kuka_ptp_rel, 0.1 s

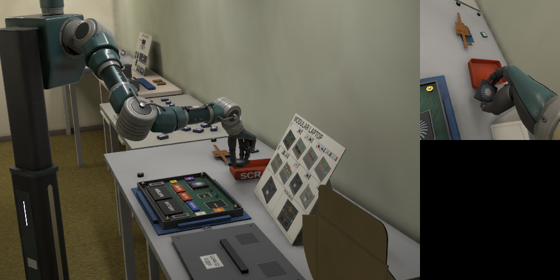R joints -33 47 31 98 69 -52 -25, 358 -493 82, 0 0 -100, 100 9 0, 51, tips 15 14 124, 24 79 126, 7 79 125, -10 42 57, -22 41 51. Torso joints 812. Base. Camera -1214 -1532 704, 77 57 -28, 58 -81 -4

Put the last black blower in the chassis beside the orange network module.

PTP_REL {A1 -1.89, A2 -0.12, A3 2.80, A4 -2.64, A5 5.91, A6 -2.93, A7 -10.09}
GRIP(35.9)
